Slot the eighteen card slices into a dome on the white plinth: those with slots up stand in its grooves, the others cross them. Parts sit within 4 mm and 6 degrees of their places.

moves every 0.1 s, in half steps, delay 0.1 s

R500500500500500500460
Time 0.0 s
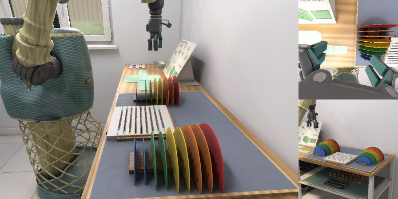C523 R507531507499600500476500403112e428432426

R495500492500506500460
R487502480500516500460
R473506461500530500460
R460510440500544500460
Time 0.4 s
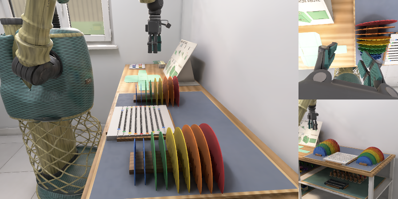C523 R505531504499600500468500405064e426431425

R452514429500554500460e430472480
R451516427500558500480e429474481
R454520427500556500500e435480480
R455522429500556500500e452496455
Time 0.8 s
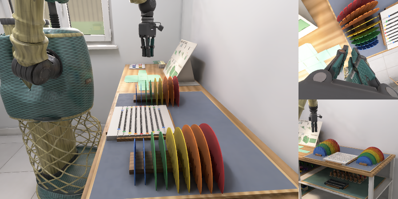C523 R495535489500600501433500425013e412426421

R455528429498556501500e472512426
R458536430498556501500e483524414
R462546437500556500500e487524423
R463556445500558500500e482510464
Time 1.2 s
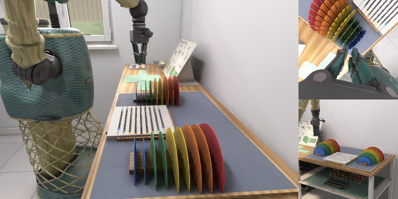C523 R485542474500600501409500459013e404427407

R474556462498550501500e487494506
R485550481498538501500e499488529
R496536493498524501500e507490526
R499522498
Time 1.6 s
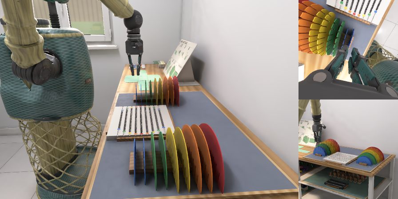C523 R480553466500600500400500492013e402428404

R500510500
R501504502
hold
R500500500
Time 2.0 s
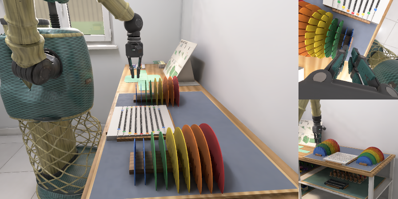C523 R480556466500600500400500494013e403427407

hold
hold
R500504500
R501524494
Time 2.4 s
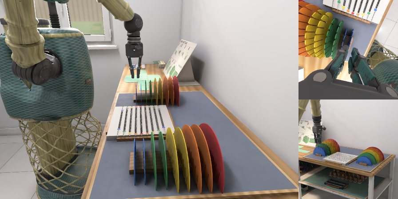C523 R480556466500600500400500494013e403427407

R502546489500502500500
R502546492e527508504
R501534497
R499526498
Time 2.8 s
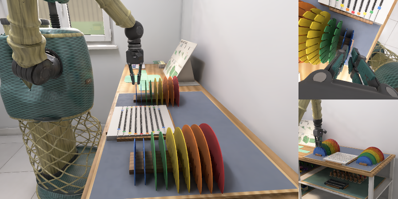C523 R481564465499600500400499495013e408428408

R498522501
R499514503
R501506502
hold
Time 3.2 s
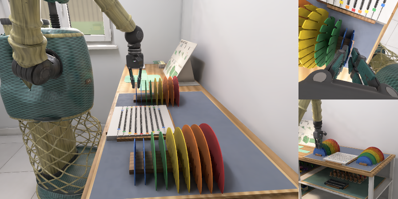C523 R481568465500600500400500495013e411429410

hold
R500500500500500500487
hold
hold
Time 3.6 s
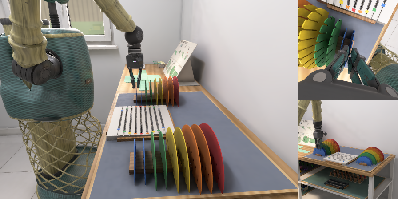C523 R481568464500600500400500495009e411429410

hold
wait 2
R500472500
R497446492e459494474
R490440454499500498500e437498445
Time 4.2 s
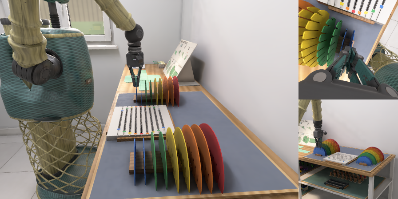C523 R481564464500600500400500495002e409429409

R482452409e420506427
R477466382497500499500e418514420
R474480374496500500500e420518423
R475490376494500502500e425522431
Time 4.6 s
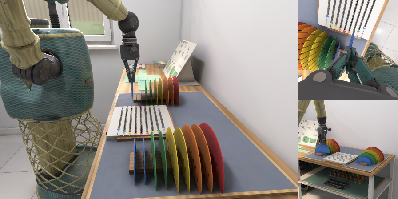C523 R477555444501600499400501495002e393430394

R476494377e429526436
R478498388496500500500e436528441
R480502401494500499500e447548420
R483504414e456570405
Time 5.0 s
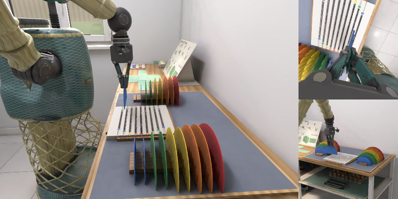C523 R472554420501600498400501494002e378436378

R486510426496500500500e467572412
R490516443e478558436
R496522467e493534467
R498524485e504514488
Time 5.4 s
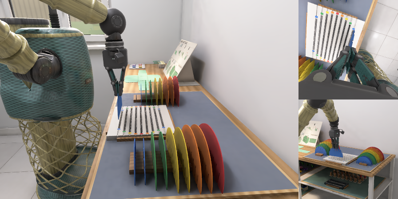C523 R469556405501600496400501494002e369451360

R498518494e508504497
R500510500e506502498
R501506502
hold
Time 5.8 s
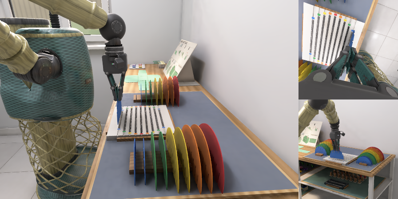C523 R469560404501600495400501494002e370453358

hold
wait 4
R501502502498500501500
R502504503
R502506503
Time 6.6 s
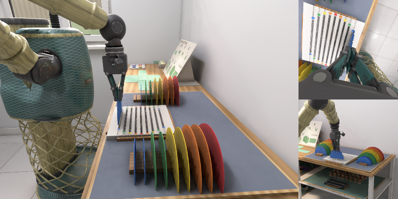C523 R469560404501600495400500494002e371453358

R499510503501500502500
R499514503
R500516504
R500512512
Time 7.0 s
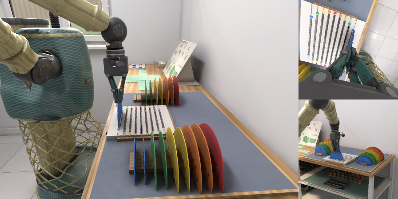C523 R469562404500600495400499494002e373452358

R500508514e508502497
R500508507504500500500e500512488
R499512498509500499500e494522480
R498514494510500501500e494524475
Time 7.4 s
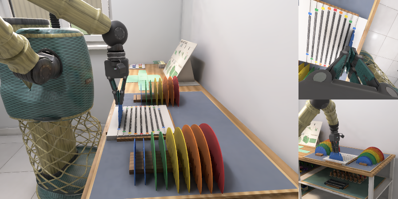C523 R469565406500600495400500494002e374453358

R498514494e497520481
R501508497503500501500e499510491
Re499504498
hold
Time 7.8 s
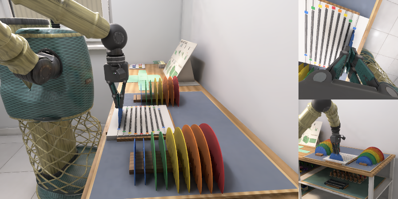C523 R469567405500600500400500494002e374456355

R500500500
R500500500500500500510
R500500500500500500507
hold
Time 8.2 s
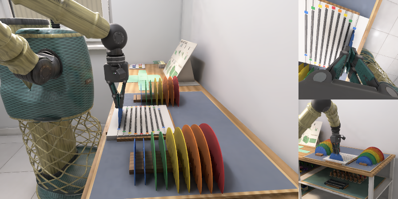C523 R469567405500600500400500494007e373456355

hold
hold
hold
R501472502
R503448508e481490507
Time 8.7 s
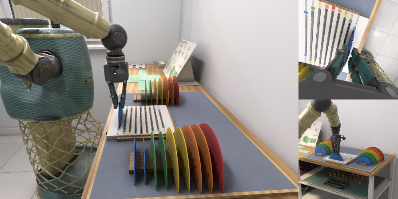C523 R469567405500600500400500494013e373456355

R510448541e507476522
R522464576e541460542
R532480598e564452556
R532488606e572454561
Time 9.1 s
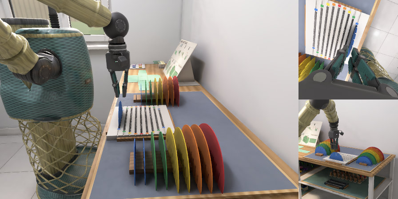C523 R472558413500600500400500494013e375451360

R529496605e574458564
R530500607e575464566
R531502608e574470567
R531502608e573472570
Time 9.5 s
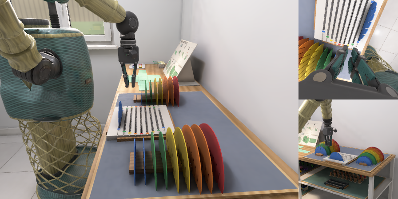C523 R477556432499600499400499494013e391441375

R532504606e571476571
R531510601e570482572
R523518580e558490558
R517520556e544496539
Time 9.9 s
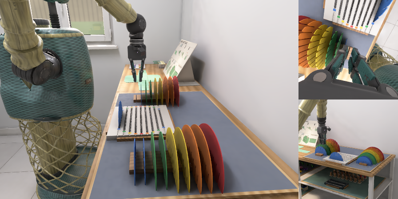C523 R485557458499600499400499494013e407436391

R508518528e526500519
R503514508e512502504
R500506500
hold
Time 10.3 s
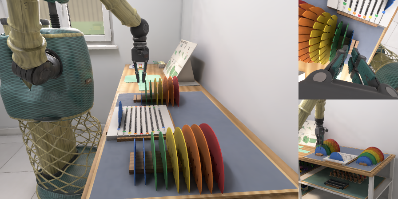C523 R487561465499600499400499494013e414435398

hold
R500518500
R500534500
R500534500
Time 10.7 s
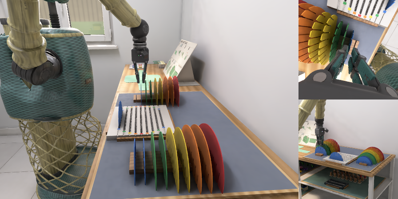C523 R487561465500600500400500494013e415436398

R500524500e514506500
R500514500
hold
R501502502
